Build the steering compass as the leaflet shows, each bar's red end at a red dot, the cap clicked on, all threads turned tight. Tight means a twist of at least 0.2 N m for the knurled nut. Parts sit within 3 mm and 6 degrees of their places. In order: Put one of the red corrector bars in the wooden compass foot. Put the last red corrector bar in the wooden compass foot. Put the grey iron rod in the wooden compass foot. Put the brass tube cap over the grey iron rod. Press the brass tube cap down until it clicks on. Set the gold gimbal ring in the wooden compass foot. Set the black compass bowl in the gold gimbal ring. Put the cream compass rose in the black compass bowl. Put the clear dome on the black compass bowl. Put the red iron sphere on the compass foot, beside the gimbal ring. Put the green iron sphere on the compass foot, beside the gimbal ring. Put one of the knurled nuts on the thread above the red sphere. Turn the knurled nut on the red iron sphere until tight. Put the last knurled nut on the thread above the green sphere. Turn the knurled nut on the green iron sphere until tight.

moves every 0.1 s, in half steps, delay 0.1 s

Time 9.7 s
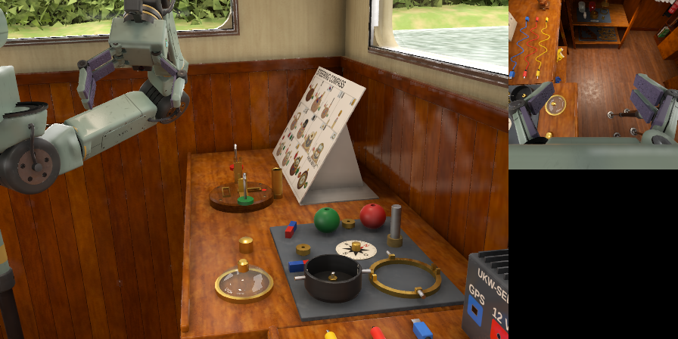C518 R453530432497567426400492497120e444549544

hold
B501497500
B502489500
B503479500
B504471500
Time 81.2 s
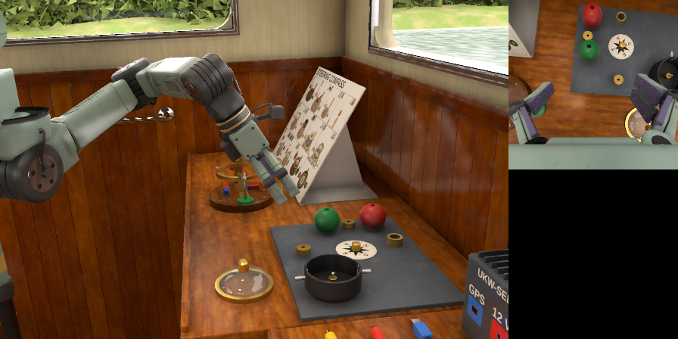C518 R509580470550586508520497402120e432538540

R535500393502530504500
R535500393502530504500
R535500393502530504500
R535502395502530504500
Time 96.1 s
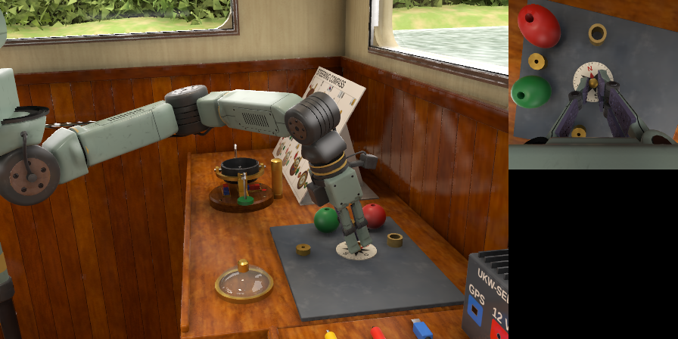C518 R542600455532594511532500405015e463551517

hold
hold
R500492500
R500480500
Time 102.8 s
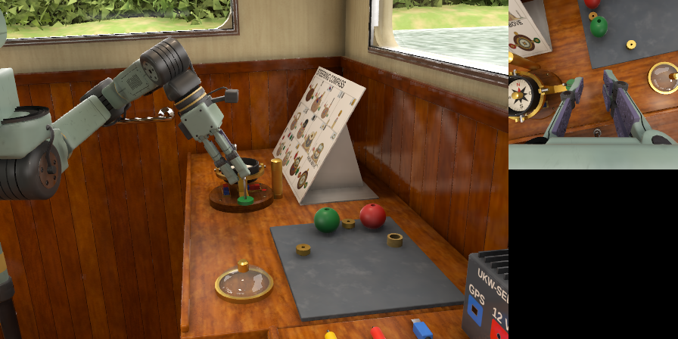C518 R488574481551586500491505401033e406551553

R501512390498500504500
R502512386495498508500
R501512390495498510500e600458436
R500512388497498510500e601460426
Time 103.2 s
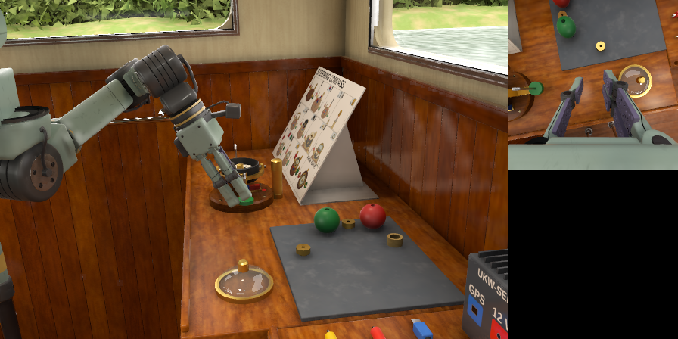C518 R489577458548588499492503400033e426539544

R499510392497500510500e593466420
R501512396497500510500e585474419
R501526416497500508500e580512433
R501538444e562536455
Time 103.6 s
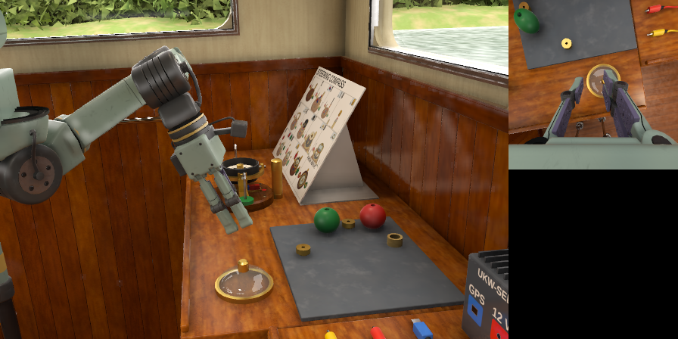C518 R489579436542591498493501400033e446532527

R500536472498500502500
R499524492
R500510500
hold
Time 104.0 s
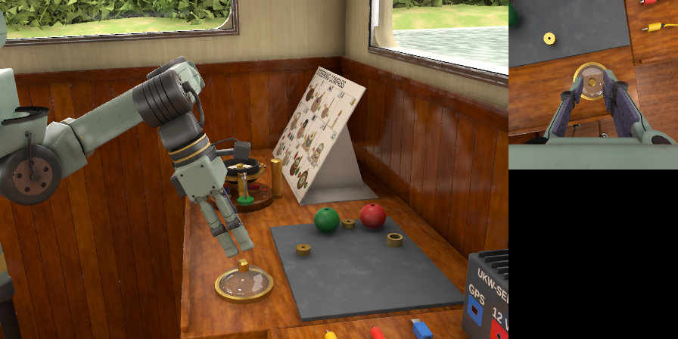C518 R490585430540591498493501400033e455537521

hold
hold
R500504502
R502514502
R502526502500498502500
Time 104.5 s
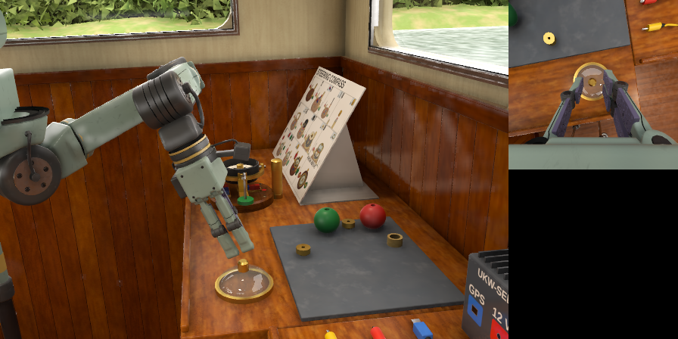C518 R490586430540591498493500400033e455537522

R502534500
R502536500
R500530500
R500520500
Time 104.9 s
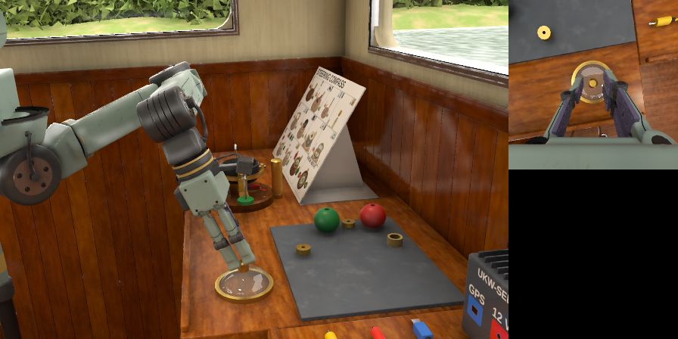C518 R490591431540592498494500400033e455540522

R500512500
hold
hold
R500500500
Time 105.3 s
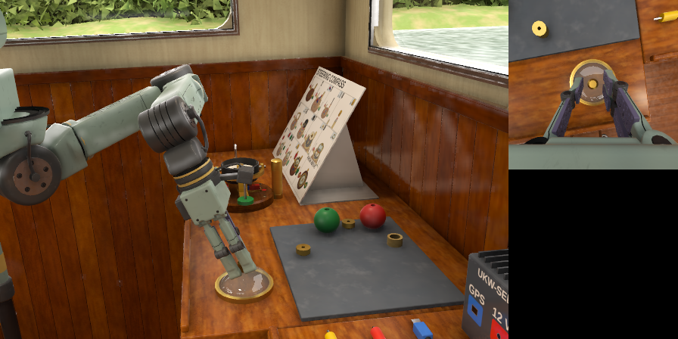C518 R490595431540592498494500400033e456541522

hold
R500500500500500500475
hold
hold
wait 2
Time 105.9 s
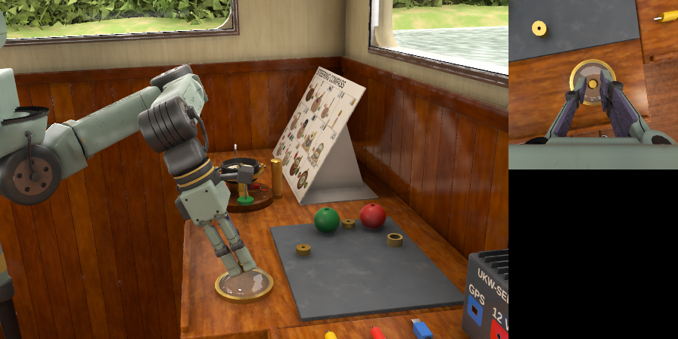C518 R490595431540592498494500400019e456541522

hold
hold
hold
R500492500
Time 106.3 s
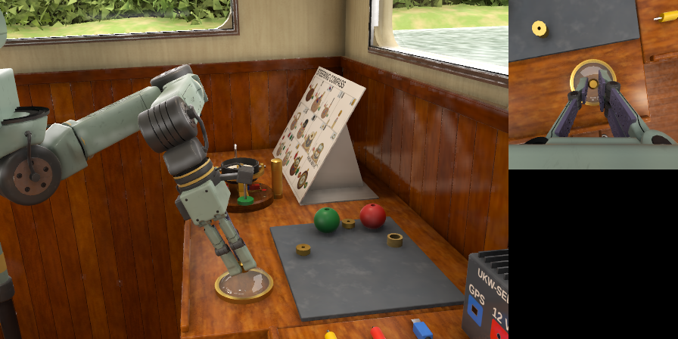C518 R490595431540592498494500400017e456541522

R500480500
R500454502
R500432504
R499410516
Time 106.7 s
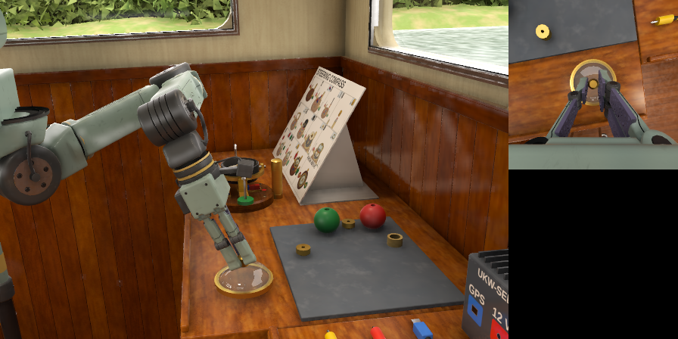C518 R490593431540592498494500400017e455539522

R499408534500496500500
R499420564500492500500e454488540
R499444588500490500500
R499466604500488500500
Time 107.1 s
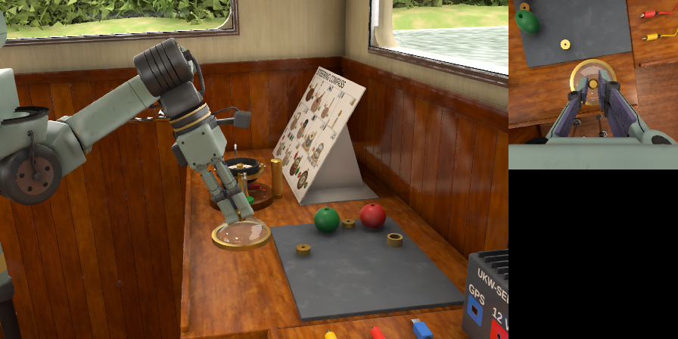C518 R490575436540592498495500400017e448533526

R499478610500488500500
R499484612500486500500
R498486614500486500500e411514557
R498486614502486500500e401500550
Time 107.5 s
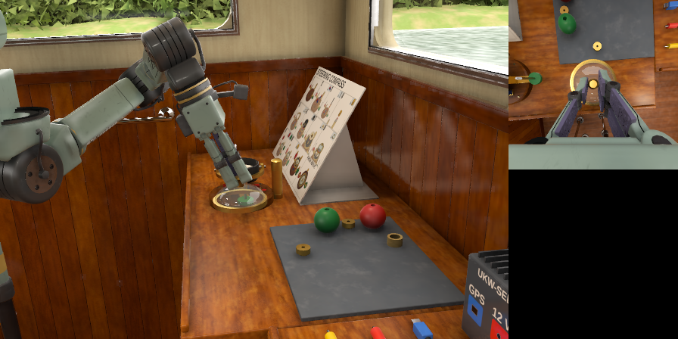C518 R489567460540592501505499400017e433538539

R499484612502488500500
R499484612502488500500
R499484612500488502500e415508527
R499486612500486500500e410492518
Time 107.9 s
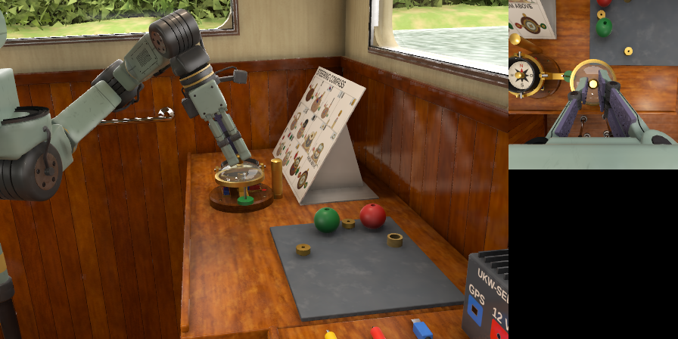C518 R488564483540592505513499401017e414541548

R498484614502486500500
R497484610502488500500
R499486612502488500500
R499492608500486500500
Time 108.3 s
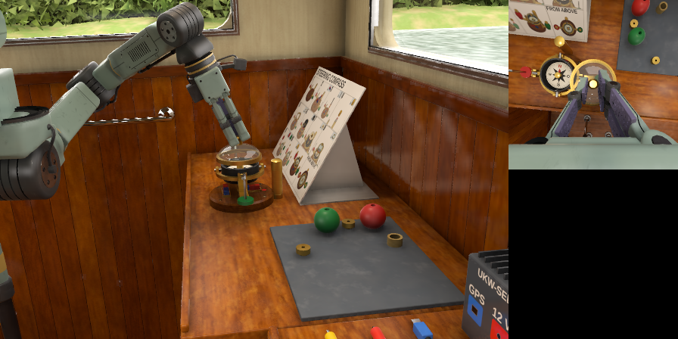C518 R488562504539592508521500402017e398542552

R498504600500488500500
R498530572502492500500
R499552536502496498500
R501548510
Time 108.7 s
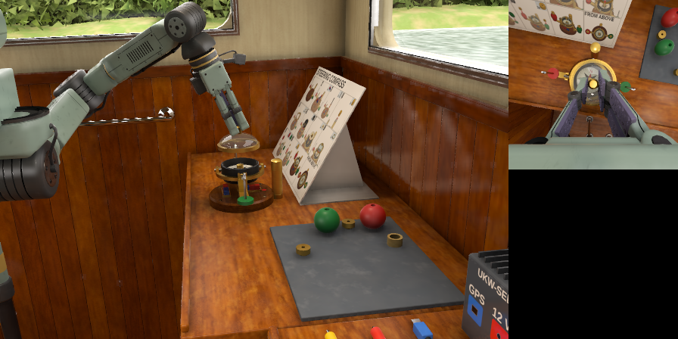C518 R487562526537592511530499405017e390546553

R500528502500498500500
R500510498
hold
hold
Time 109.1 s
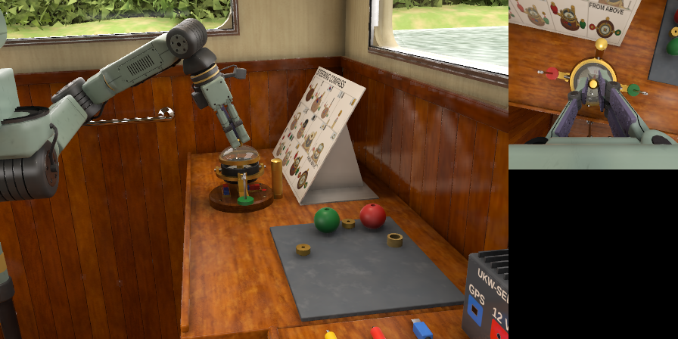C518 R487570528538592512531500405017e388550554

hold
R500502500
R500504500502500502500
R500508500
R500508500
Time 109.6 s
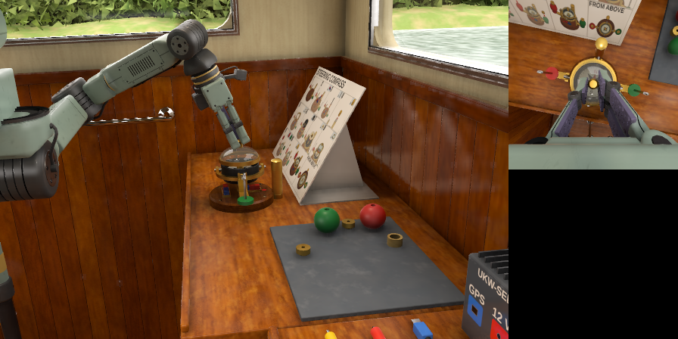C518 R487570528537592513531501405017e388550554

R500510500
R500510500
R500510500
R498508500
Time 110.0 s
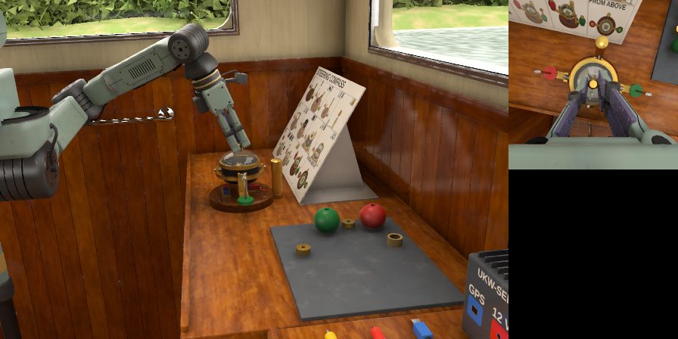C518 R487572528537592513531501405017e388551554

R498506500
hold
hold
hold
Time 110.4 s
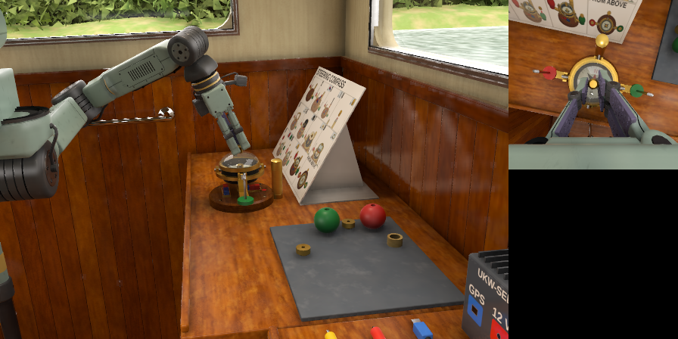C518 R487573528537592513531501405017e388552554

R500502500500500500510
hold
hold
hold
hold
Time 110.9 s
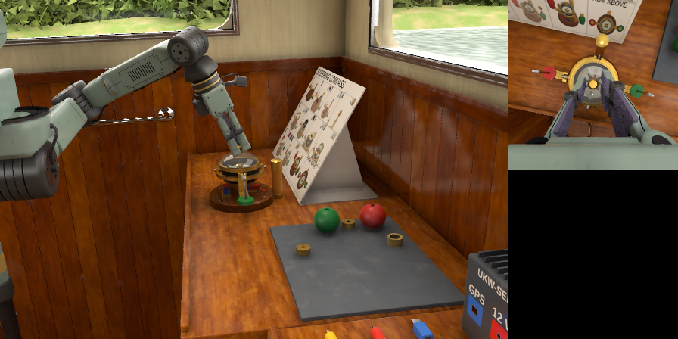C518 R487574528537592513531501405027e388552554

hold
R500490500500500500540
R502478498
R513460489500500498500
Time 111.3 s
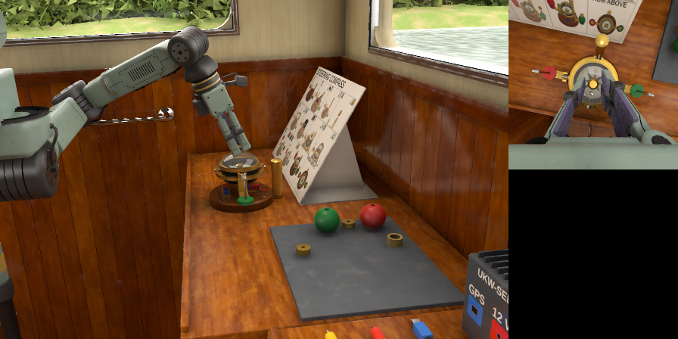C518 R487573528537592513531501405027e388552554

R530452476500500496500
R556472459503500492500
R579502442503498490500e577486490
R592522432503498488500e587494487
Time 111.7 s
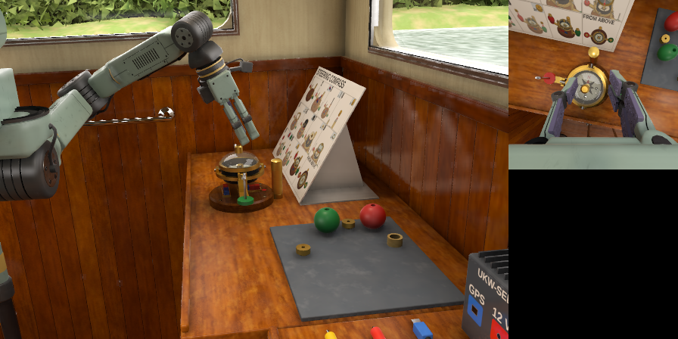C518 R491566525539591513531500405053e394546553

R592524430503498486500e588494481
R592524430503500486500e588496477
R592524430503500488500
R594524430503500490500
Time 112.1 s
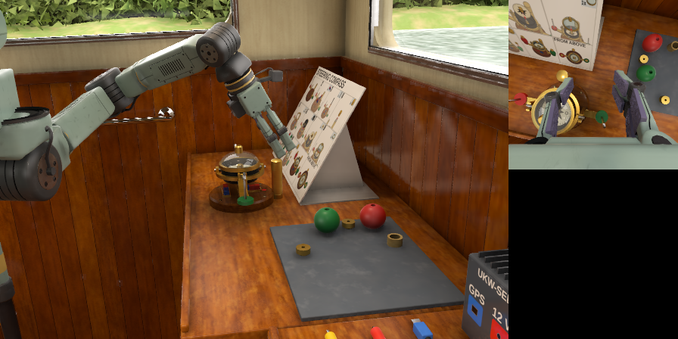C518 R512570510546587516532500405067e413544550

R594524430503498490500
R592524432503498490500
R592526428503498492500
R590524431503500492500
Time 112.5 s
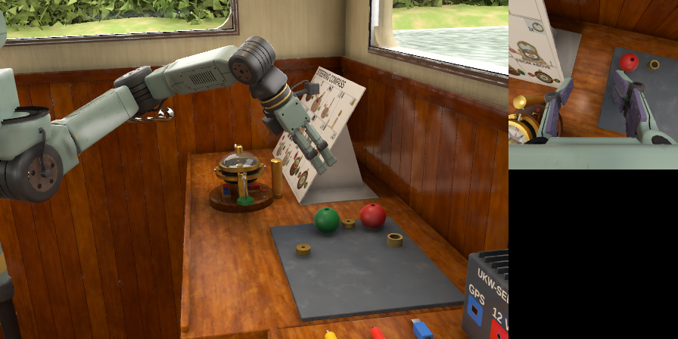C518 R531575496551584518533500406067e433543541

R590524431501500492500
R579524442501500494500
R562524453500498496500
R537522471
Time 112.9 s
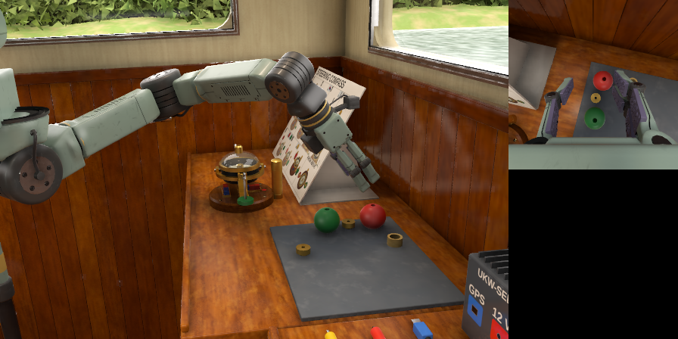C518 R549580482554582520534500406067e449544530

R515518489500500496500
hold
R500504502
hold
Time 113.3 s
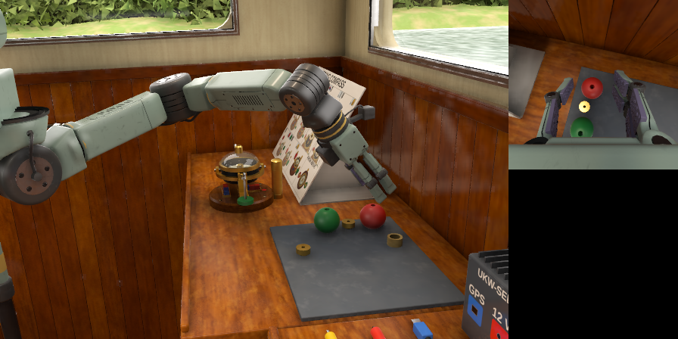C518 R554583479555581521535500406067e453545526

hold
R500506502
R500514502
R500528502
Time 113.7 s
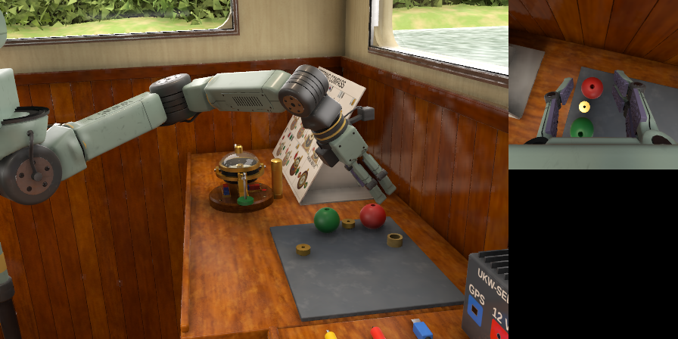C518 R554584479556581520534500406067e453546526

R500540502500500502500
R500548502
R500548500
R500542500
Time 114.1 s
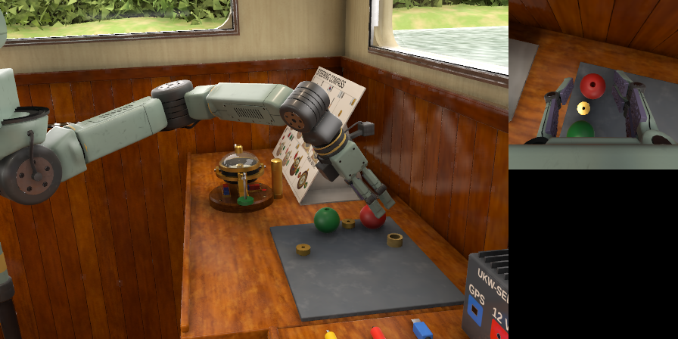C518 R554592479555581520534500406067e454549527

R500532500
R498522500
R500510502
R500504502
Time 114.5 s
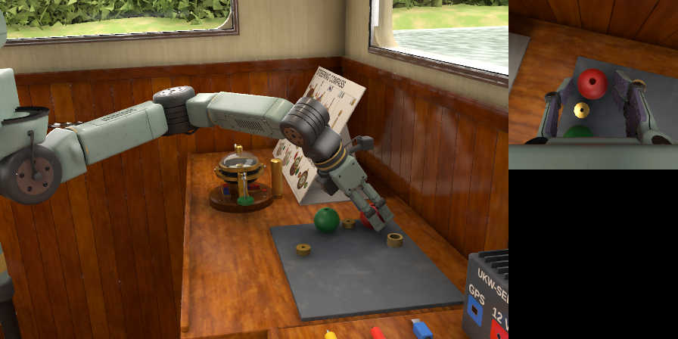C518 R554598479555581520534500406067e454553528

hold
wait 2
R500500500500500500474
hold
hold
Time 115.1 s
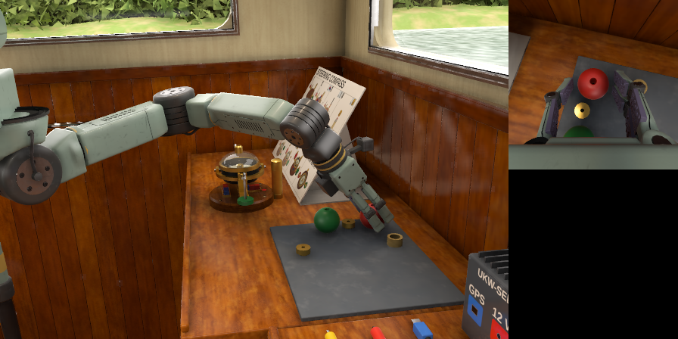C518 R554599479555581520534500406066e454553528

hold
hold
hold
hold
